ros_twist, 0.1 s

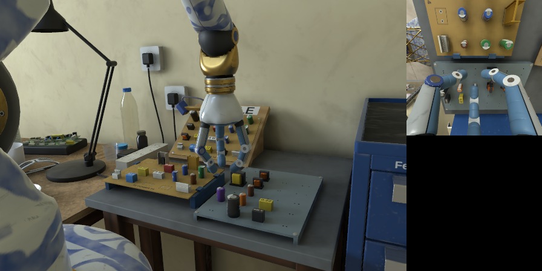R 527 24 62, 1 0 -100, 87 -49 1, 31, tips 0 -23 146, 21 12 147, -21 12 147. Base. Camera -13 -245 277, 84 49 -24, 49 -87 -5

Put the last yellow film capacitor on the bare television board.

twist: {linear: {x: -0.082, y: -0.244, z: -0.007}, angular: {x: 0.00, y: 0.00, z: 0.00}}
gripper: {position: 0.031}
thumb: {thumb_x: 0.000, thumb_y: 0.000, thumb_z: 0.000}
index: {index_x: 0.000, index_y: 0.000, index_z: 0.000}
middle: {middle_x: 0.000, middle_y: 0.000, middle_z: 0.000}
cmd_vel: {linear: {x: 0.000, y: 0.000}, angular: {z: 0.00}}
